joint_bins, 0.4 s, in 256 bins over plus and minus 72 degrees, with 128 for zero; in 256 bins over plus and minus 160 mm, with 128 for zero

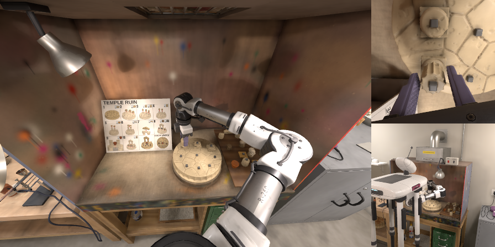R joints 56 101 -84 106 -78 93 -56, 721 -14 979, 0 0 -100, -96 -29 0, 41. Torso joints 627. Base. Head -2 36. Camera 257 -3 1433, 80 -3 -59, -4 -100 0

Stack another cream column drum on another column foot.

128 129 130 127 130 129 128 87 128 128 128 128 128 128
